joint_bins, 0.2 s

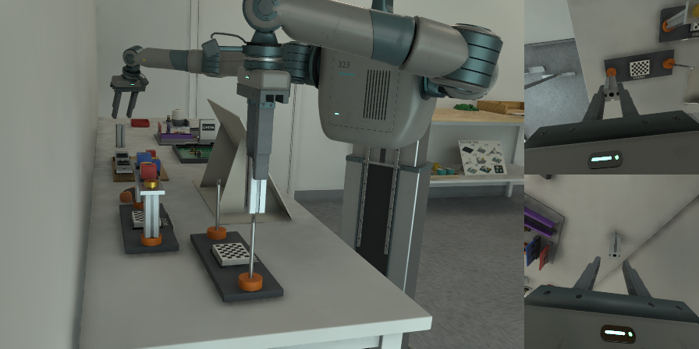R joints 99 111 -93 41 -110 70 -145, 10 -1086 134, -9 -41 -91, 98 -22 0, 53. L joints 95 17 -82 72 -88 100 18, 708 79 228, 0 0 -100, -59 -80 0, 29. Torso joints 695. Base. Camera 1401 563 427, -80 -55 -24, -57 82 5

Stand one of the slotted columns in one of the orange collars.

129 127 126 127 129 127 128 106 128 128 128 128 128 128 128 0 128 128 128 128
